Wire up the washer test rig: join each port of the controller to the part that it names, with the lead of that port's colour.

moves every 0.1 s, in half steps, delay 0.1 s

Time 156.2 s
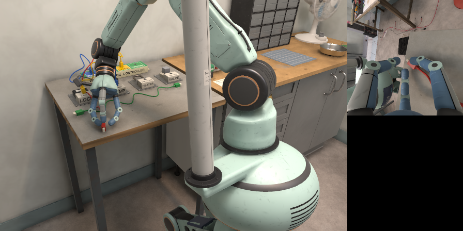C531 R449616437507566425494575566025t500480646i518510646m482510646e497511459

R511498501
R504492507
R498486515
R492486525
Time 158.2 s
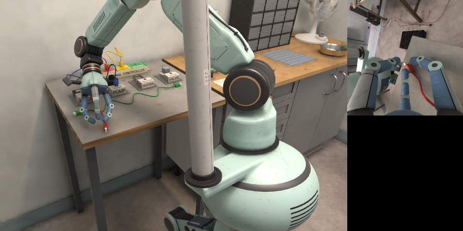C531 R444614437521565427481576563025t500480646i518510646m482510646e491516457

R500506500
hold
R500500500
hold
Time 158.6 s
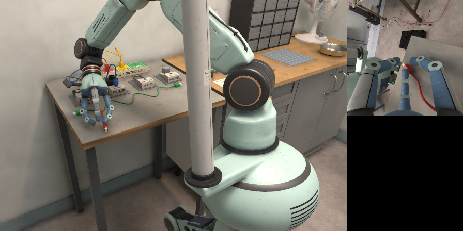C531 R444616437521566427481576563025t500480646i517510646m482510646e491517457

R500502500
R500504500
R500506500
hold
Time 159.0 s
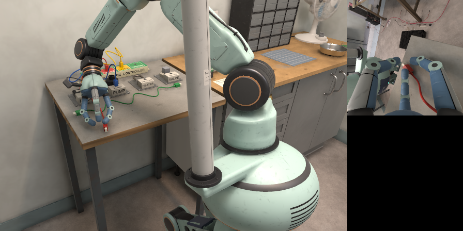C531 R444616437521566427481576563024t500480646i517510646m482509646e491517457

hold
Rm499503501
hold
Rm499504501
R502502501
R507502502
R509502504m499505502
R509500504
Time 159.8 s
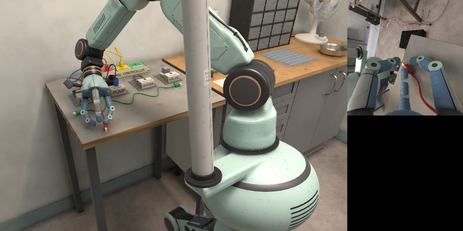C531 R445616437521566428482576563023t500480646i517510646m484508645e491517458

R509502504m497506502
R511504503m497506502
R511504503m496507502
R509504504m495508503
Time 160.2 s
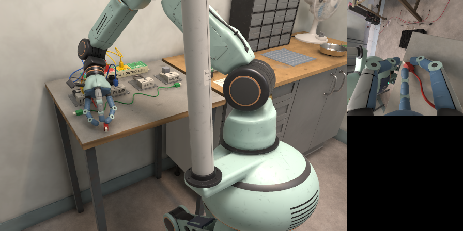C531 R447616438521566427481575563022t500480646i517510646m485508645e492516458

R507506502m494508503
R507508502m494509504
hold
R499506498m499507502
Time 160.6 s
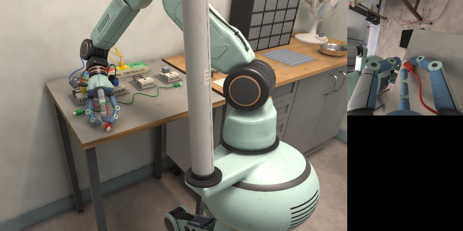C531 R449617439521566428482575563026t500480646i517510646m480510647e492516459

Rm502499499
Rm503495498
Rm503494498
hold
